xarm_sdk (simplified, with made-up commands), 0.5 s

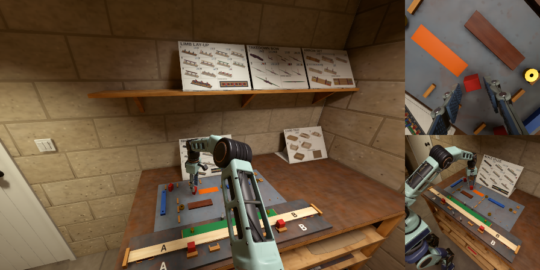R 659 13 72, -1 1 -100, -83 55 1, 46. Base. Camera 10 114 691, 90 -21 -39, -23 -97 0
arm.set_servo_cartesian([658.7, 12.8, 72.2, 179.4, 0.0, -123.6])
arm.set_gripper_position(282)
base.move(0.0, 0.0, 0.0)

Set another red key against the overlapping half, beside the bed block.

arm.set_servo_cartesian([658.7, 13.1, 55.9, 179.9, 0.2, -123.7])
base.move(-0.1, 0.1, 0.0)
